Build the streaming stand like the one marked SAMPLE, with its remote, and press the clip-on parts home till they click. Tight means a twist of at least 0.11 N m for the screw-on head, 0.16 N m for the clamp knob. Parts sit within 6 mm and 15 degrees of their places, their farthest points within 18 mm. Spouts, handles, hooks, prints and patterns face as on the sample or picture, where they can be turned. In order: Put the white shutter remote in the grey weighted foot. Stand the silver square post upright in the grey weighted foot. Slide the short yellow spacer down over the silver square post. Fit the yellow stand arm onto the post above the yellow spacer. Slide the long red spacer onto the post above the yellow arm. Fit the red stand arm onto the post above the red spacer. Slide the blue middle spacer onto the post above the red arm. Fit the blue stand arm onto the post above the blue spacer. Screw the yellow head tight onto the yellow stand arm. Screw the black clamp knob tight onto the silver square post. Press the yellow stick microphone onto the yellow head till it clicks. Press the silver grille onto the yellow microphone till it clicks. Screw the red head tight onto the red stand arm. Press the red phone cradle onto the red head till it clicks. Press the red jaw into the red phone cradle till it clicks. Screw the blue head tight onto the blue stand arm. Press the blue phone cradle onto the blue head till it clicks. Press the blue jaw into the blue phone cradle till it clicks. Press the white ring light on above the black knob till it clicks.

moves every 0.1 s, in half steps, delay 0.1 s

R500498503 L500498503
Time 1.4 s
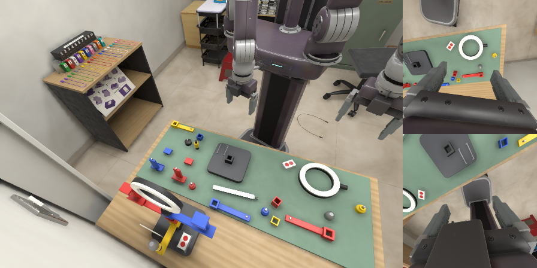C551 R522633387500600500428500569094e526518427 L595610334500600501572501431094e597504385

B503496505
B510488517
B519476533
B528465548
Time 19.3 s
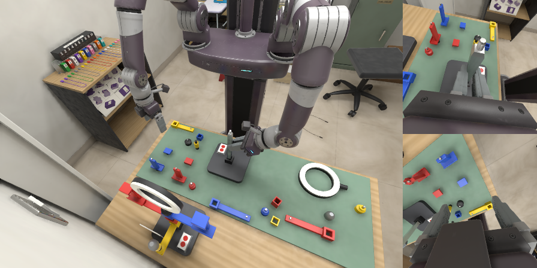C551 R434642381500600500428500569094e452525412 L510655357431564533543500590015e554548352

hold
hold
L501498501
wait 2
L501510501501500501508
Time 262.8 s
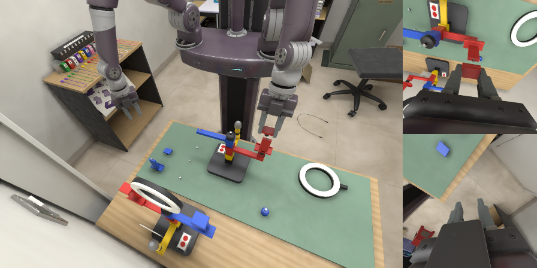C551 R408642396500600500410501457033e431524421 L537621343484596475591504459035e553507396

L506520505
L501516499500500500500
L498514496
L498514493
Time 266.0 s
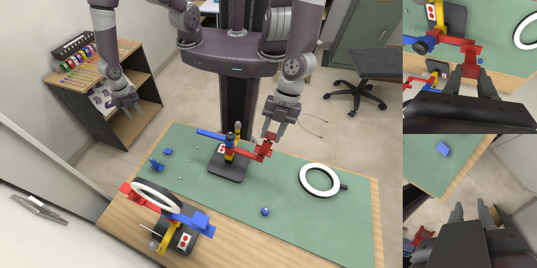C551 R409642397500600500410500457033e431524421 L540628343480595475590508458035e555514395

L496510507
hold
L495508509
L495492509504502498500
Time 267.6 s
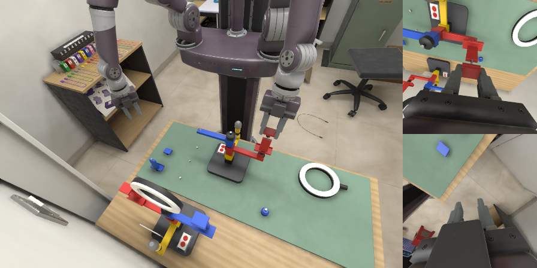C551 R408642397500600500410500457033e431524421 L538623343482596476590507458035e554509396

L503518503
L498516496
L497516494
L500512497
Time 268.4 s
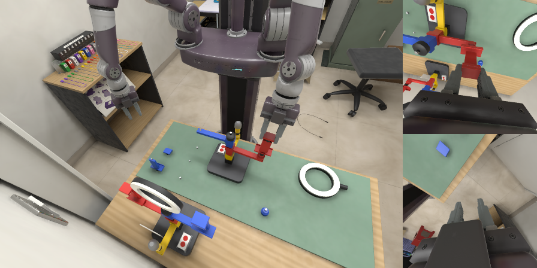C551 R408642397500600500410500457033e431524421 L539629343481596478590508458035e555514392

L503504500
hold
hold
L504510501502500504500
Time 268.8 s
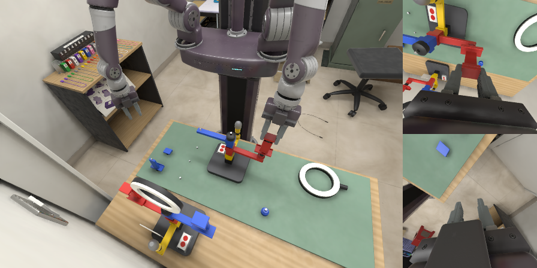C551 R408642397500600500410500457033e431524421 L540629342480596478590510458035e555514392

L508516500503500508500
L510522498505500510500
L510524498504500507500
L507528501504500507500
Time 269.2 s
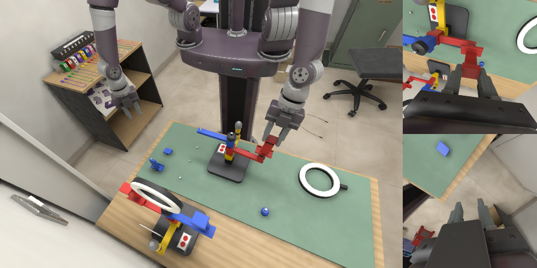C551 R408642397500600500410500457033e431524421 L541631341475595480590515458035e557517391

L506530503504500507500
L503526503504500504500
hold
hold
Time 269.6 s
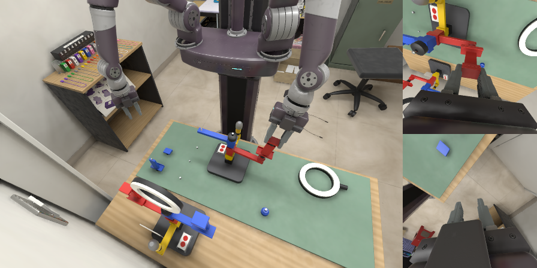C551 R408642397500600500410500457033e431524421 L543633341471594481589519459035e559520389

L497522503503500500500
hold
hold
L495512506501500496500
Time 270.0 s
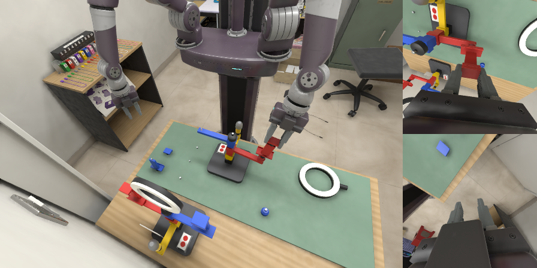C551 R408642397500600500410500457033e431524421 L543633341470594481589520459035e559520389

L489502509498500490500
L485494510497500486500
L483486512494500483500
L482484510494500483500
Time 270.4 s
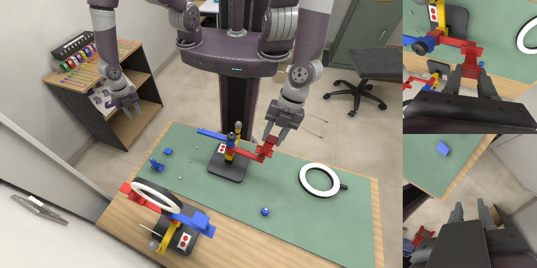C551 R408642397500600500410500457033e431524421 L541631342477595479590513458035e557517391

L482482510494500483512
L488488507
L496494504
L503486503499500499500
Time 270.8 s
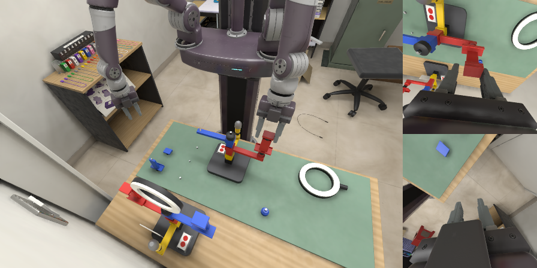C551 R408642396500600500410500457033e431524421 L537628343485596476591503458047e553512392

L504470501
L503474491503492500500
L502496474507482501497
L500526450511470502500
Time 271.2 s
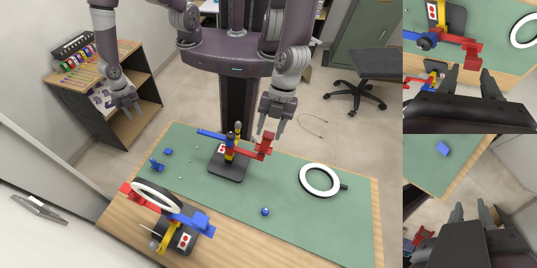C551 R408642397500600500410500457033e431524421 L538623342486596476592504462047e553508393

L500550426513456504500
L501564411514446505500
L500572404516442504500
L501578405514438502500
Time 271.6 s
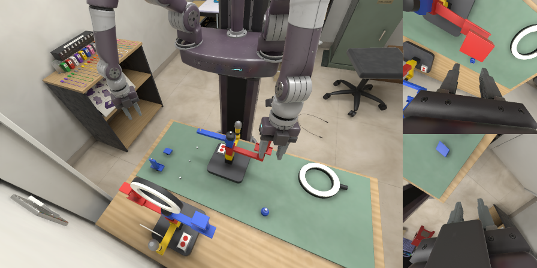C551 R408642396500600500410500457033e431524421 L537634326490598483599509493044e550516376

L501584411514436502500
L500594424513436501500
L502604436513438498500
L501610452513440498500
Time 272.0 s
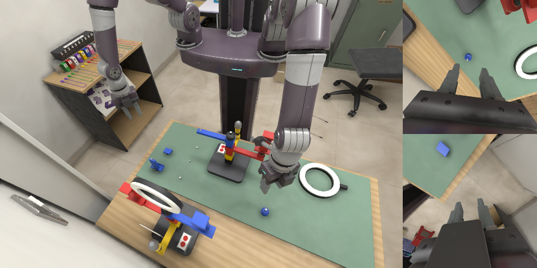C551 R408642397500600500410500457033e431524421 L537653309496600492592507538044e547537358

L502608466510444498500
L501590479507454498500
L502566489503468497500
L500536494501482499500
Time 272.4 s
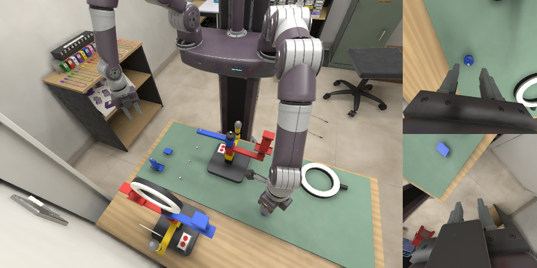C551 R408642396500600500410500457033e431524422 L537674303499600500573501569044e546562349

hold
hold
hold
L497512503
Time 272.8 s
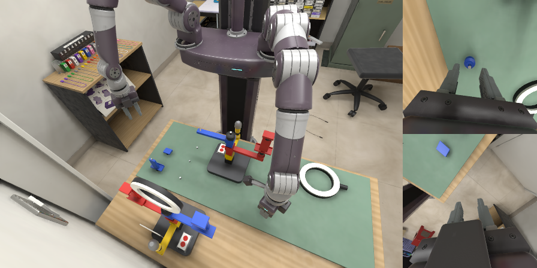C551 R408642397500600500410500457033e431524422 L537677302500600500569500572044e545567349

L495528506
L495540506
L497538503
L499532501
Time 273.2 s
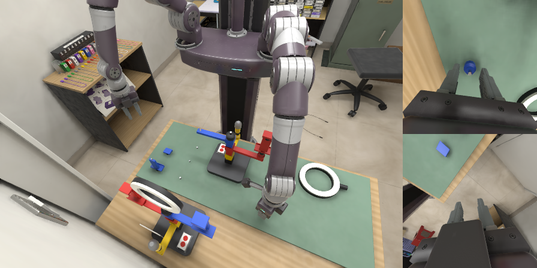C551 R408642396500600500410500457033e431524422 L536683303500600500569500572044e545572348

L500524503
L500514503
L501504501499500499460
L501500501499500499460
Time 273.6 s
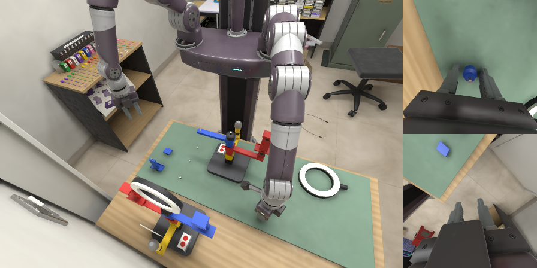C551 R408642396500600500410500457033e431524422 L536688303500600500569500572043e545578348

L500500503500500500471
hold
L500496503
L499480504
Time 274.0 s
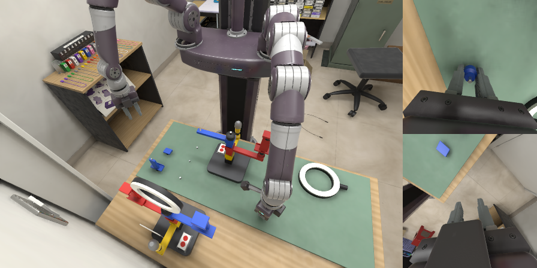C551 R408642397500600500410500457033e431524421 L536688303500600500569500572027e545578349

L492460506500496500500
L469450518500490500500
L445450536500484500500
L422448548499478499500
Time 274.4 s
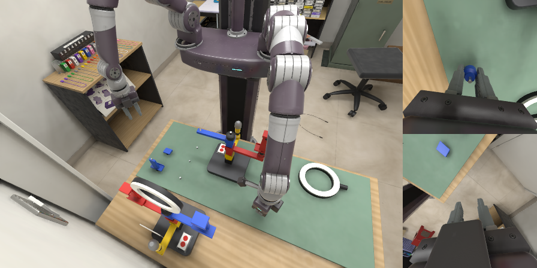C551 R409642396500600500410500457033e431524422 L532681305500600500566500575027e543571349

L407444555501474499500
L400442560501474499500
L400442560501474499500
L401442558500474500500
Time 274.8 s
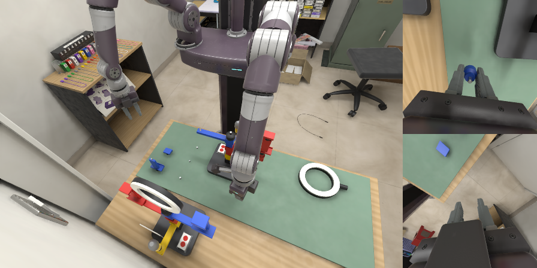C551 R408642397500600500410500457033e431524421 L513670316502600499552499586027e531558355

L403442560500472500500
L406442565500472500500
L412442574500470500500
L428440586500468500500
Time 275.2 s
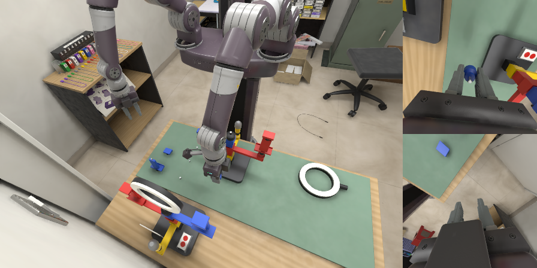C551 R408642397500600500410500457033e431524421 L493658328503600499534500594027e518547365

L445440597499466499500
L468444607499466499500
L485448615500466500500
L499452615500468500500
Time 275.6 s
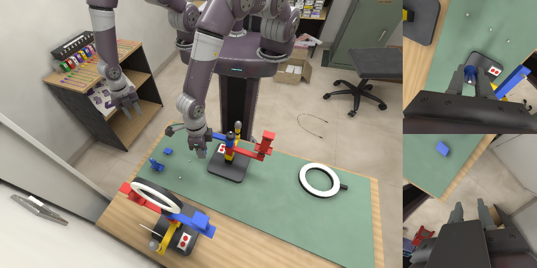C551 R408642397500600500410501457033e431524421 L483646348505600498511502599027e512534378

L508458606500472500500
L508468582500480500500
L507478556500486500500
L505488530
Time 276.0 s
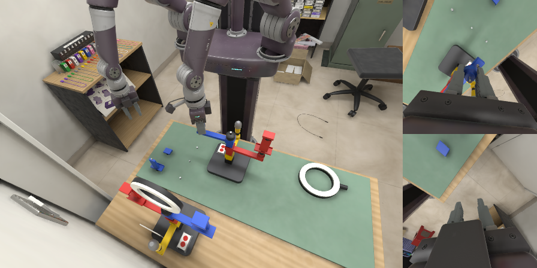C551 R408642397500600500410500457033e431524421 L484638368505600497493503600027e512523391

hold
hold
hold
hold
